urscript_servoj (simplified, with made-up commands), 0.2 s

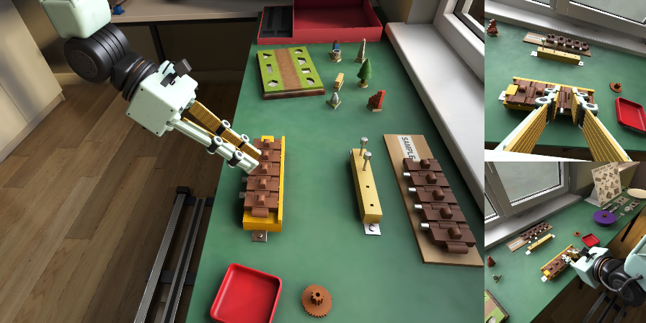R joints -43 58 119 -87 51 -13, 680 240 99, 52 -58 -62, -66 -74 13, 24. Torso joints 250. Base. Camera 467 -161 527, 32 64 -70, 85 -52 -8
servoj([-0.7442, 1.0122, 2.0801, -1.5224, 0.8979, -0.2264])
rq_move(220)
set_torso([0.250])
set_base([0.000, 0.000, 0.0000])

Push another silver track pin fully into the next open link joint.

servoj([-0.6480, 0.9676, 1.9928, -1.3278, 0.7816, -0.5495])
set_base([0.000, 0.000, -0.0003])
